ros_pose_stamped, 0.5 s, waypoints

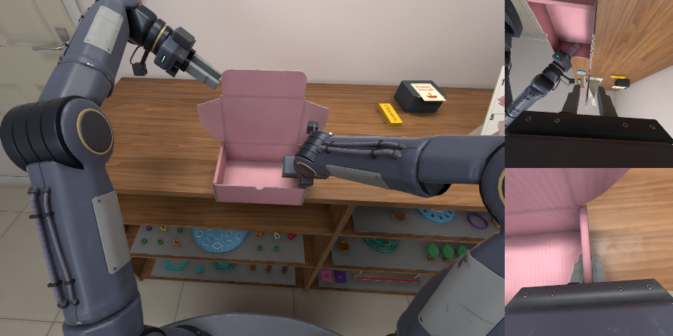R 508 -95 23, 50 0 -86, 1 -100 0, 9. L 577 131 266, -1 -79 -61, 100 1 -3, 30. Base. Camera 52 7 548, 67 5 -74, 7 -100 0
right_pose: {position: {x: 0.5080, y: -0.0950, z: 0.0233}, orientation: {x: -0.966, y: -0.007, z: -0.260, w: 0.000}}
right_gripper: {position: 0.0089}
left_pose: {position: {x: 0.5766, y: 0.1306, z: 0.2663}, orientation: {x: 0.627, y: 0.643, z: -0.320, w: 0.301}}
left_gripper: {position: 0.0296}
base: {forward: 0.0000, left: 0.0000, turn_left: 0.000}

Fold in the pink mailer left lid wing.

right_pose: {position: {x: 0.5079, y: -0.0957, z: 0.0227}, orientation: {x: -0.965, y: -0.007, z: -0.261, w: -0.001}}
right_gripper: {position: 0.0000}
left_pose: {position: {x: 0.5733, y: 0.0773, z: 0.2644}, orientation: {x: 0.634, y: 0.638, z: -0.307, w: 0.312}}
left_gripper: {position: 0.0000}
